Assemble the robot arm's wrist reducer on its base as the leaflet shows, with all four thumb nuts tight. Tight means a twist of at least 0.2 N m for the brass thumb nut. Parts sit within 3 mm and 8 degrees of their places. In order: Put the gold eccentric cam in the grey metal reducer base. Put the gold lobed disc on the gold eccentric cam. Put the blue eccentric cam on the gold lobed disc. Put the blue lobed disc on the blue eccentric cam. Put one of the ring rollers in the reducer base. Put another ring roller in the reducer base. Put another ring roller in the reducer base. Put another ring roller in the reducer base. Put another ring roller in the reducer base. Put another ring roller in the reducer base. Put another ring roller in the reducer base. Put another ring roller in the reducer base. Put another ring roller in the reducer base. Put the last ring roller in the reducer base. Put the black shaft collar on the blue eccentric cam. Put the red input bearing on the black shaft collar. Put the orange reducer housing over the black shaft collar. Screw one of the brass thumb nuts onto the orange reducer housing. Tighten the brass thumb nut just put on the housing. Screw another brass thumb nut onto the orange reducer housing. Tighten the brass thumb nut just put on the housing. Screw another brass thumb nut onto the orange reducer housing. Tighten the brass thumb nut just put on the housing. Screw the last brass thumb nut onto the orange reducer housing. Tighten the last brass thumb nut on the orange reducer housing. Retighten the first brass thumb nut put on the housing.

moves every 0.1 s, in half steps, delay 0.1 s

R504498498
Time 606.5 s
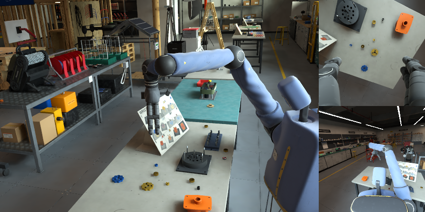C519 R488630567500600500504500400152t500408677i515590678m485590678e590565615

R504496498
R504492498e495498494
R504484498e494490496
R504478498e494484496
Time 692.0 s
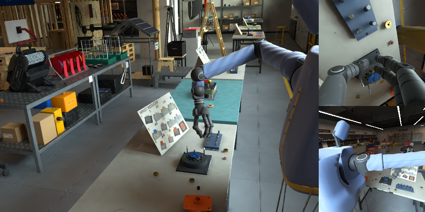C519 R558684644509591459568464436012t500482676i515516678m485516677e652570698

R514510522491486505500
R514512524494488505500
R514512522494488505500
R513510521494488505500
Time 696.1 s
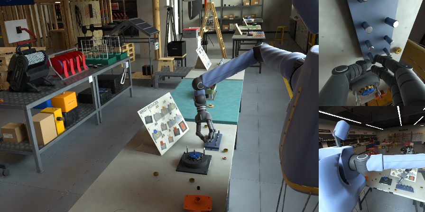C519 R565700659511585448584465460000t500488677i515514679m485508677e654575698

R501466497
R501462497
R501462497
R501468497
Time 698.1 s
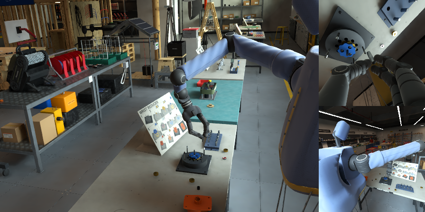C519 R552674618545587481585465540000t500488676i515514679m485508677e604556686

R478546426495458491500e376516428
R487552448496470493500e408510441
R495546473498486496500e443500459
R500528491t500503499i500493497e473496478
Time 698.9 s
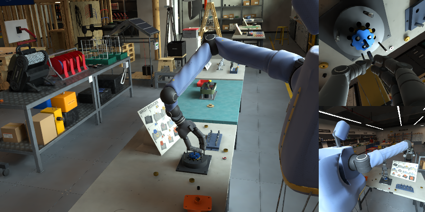C519 R548686604555583492568462563001t500488677i515514678m485508677e574556668

R501498497
R499500498499502503500
R499504498496502504500e510494506
R500508500e502488499
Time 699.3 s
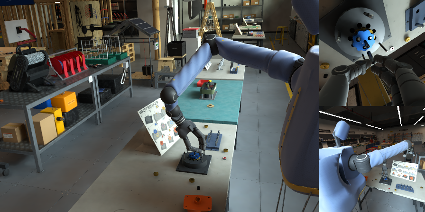C519 R548687604554584492568462563001t500488677i515514678m485508677e575556668

R502508499e495488494
R501512497e493498495
R501514497
R499512498
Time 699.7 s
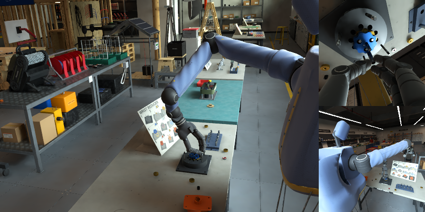C519 R547689605553585491569464563001t500488677i515514678m485508677e574554667

R500510500
R500506500
R501502497
R501500497
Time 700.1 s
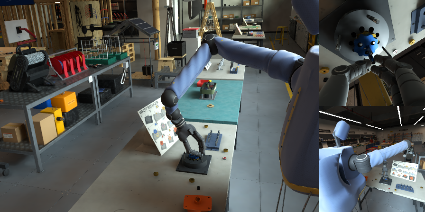C519 R547692605553585491569464563001t500488677i515514678m485508677e574555667

R501500497
R501502497
R501504497
R501504497
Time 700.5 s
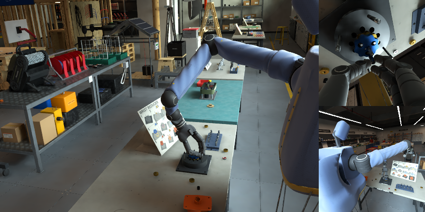C519 R547693605553585491569464563001t500488677i515514678m485508677e573556667

hold
hold
hold
R503502496t500507497i500492497m500498499
R501508497t500508497m500496498
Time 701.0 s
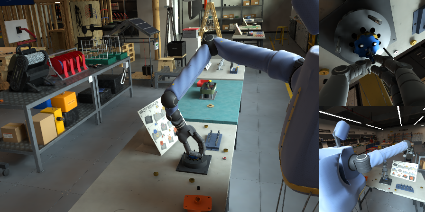C519 R547694605552585491569464563001t500488677i515514678m485508677e573556667

R502506499t500503499i500497499m500499500
Rt500499500i500501500m500502501
Rt500497500i500502500m500505501
Rt500496500i500503500m500506501
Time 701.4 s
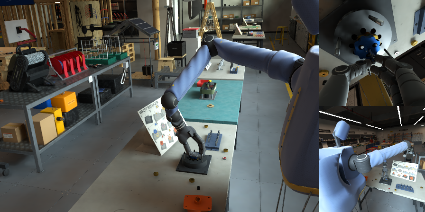C519 R547695605552585491569464563000t500488677i515515679m485506677e573557667

Rt500495500i500504499m500506500
Ri500503500
Rt500497500i500501500
R501496497t500499500i500499500
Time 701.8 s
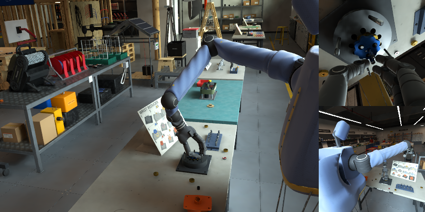C519 R547695605552585491569464563011t500482677i515519678m485513677e573557667

R501492497m500502501
R501486497m500503501
R503478496i500499500
R503470496500502500500
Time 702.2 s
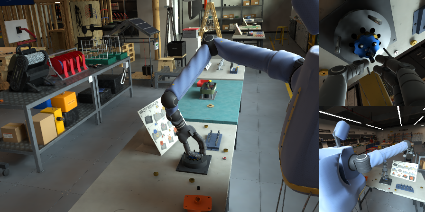C519 R547694605552585491569464563012t500482677i515518678m485515678e573557667

R504460503500504500500
R511452512501508502500m500501500
R525448537502518504500e573470546
R540450561503532505500e605472561
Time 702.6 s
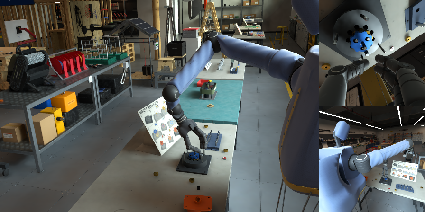C519 R548686606551585489571465561013t500482677i515517678m485516678e578553670

R549464574503540505500e627482570
R550478582503544505500e639500571
R552490586500544504500e643520565
R552500586498546501500e641532557
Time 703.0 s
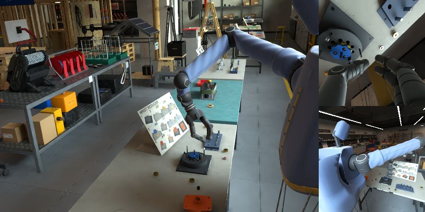C519 R558679623541588476588468535013t500482677i515517678m485517678e605548684

R554512589497548499500e642544549
R556526593496550497500e640552541
R558538592496548496500e624554529
R549550578496540496500e592548518
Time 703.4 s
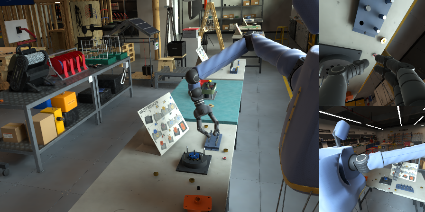C519 R570683643531586460595468502013t500482677i515517678m485517678e637557695

R534556559497532495500e560544512
R521552532498520496500e530542507
R511540512e511538504
R504518503
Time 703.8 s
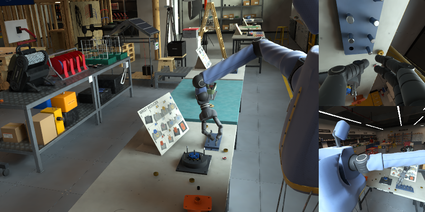C519 R576695654524584452592464484013t500482677i515517678m485517678e652567698

R501502497503500501500
R501496497
hold
R501500497
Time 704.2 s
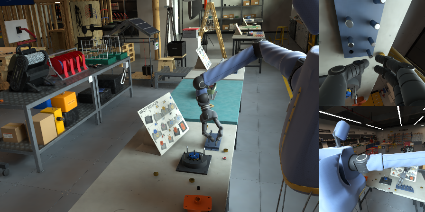C519 R577696655524585453592465484013t500482677i515517678m485517678e653569698

R501506497
R501512497
R501514497
R501514497e493518499
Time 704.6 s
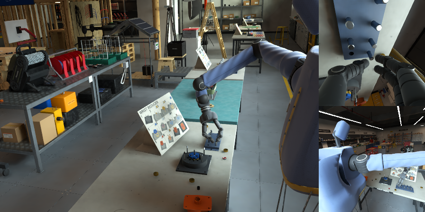C519 R577698655524585453592465484013t500482677i515517678m485517678e652569698

R501512497e495524498
R501508497e498518501
hold
R503498496500500500500
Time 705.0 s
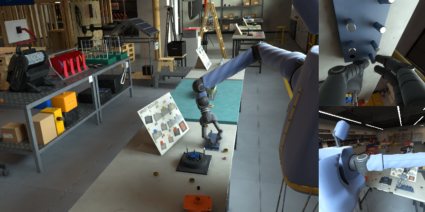C519 R576701655524585453592465484013t500482677i515517678m485517678e651573698

Rt500502500i500498500m500499500
Rt500505500i500495500m500496500
Rt500505500i500494500
Rt500505500i500494500m500496500
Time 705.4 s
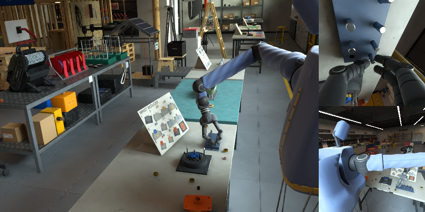C519 R577701654524585452592464484010t500483677i515516678m485516678e651573698

Rt500500499i500499499m500495500
Rt500500499
Rm500495500
Rt500502500i500498500m500500499
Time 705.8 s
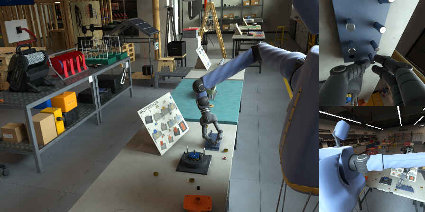C519 R577701654524585452592464484004t500485676i515514678m485510678e651573698

Rt500505499i500495499m500499499
Rt500505498m500499499
Rt500505498i500494498
R501492497
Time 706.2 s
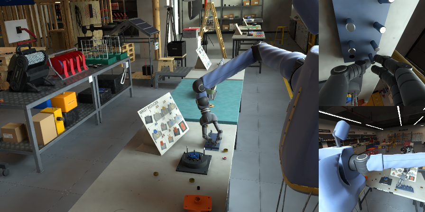C519 R577701654524585452592464484002t500486676i515513679m485509677e651573698

R501486497
R501478497
R502472499
R502466499
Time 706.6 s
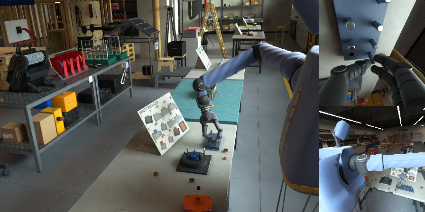C519 R577699654524585453592465484001t500487676i515513679m485508677e652572698

R501462497
R501462497
R503466496
R503476496
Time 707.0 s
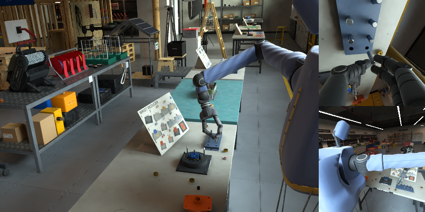C519 R577691655524585453592465484001t500487676i515513679m485508677e655571698

hold
hold
hold
R495476491501494502500
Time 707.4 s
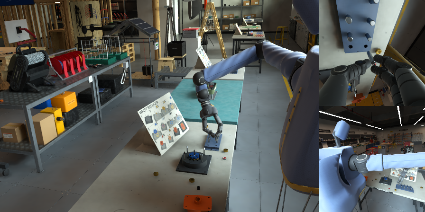C519 R577690655524585452592464484001t500487676i515513679m485508677e656571698

R490456480503486505500e491480500
R479444459508466512500e464468496
R467446438511444517500e434460493
R456456421514428518500e399452486
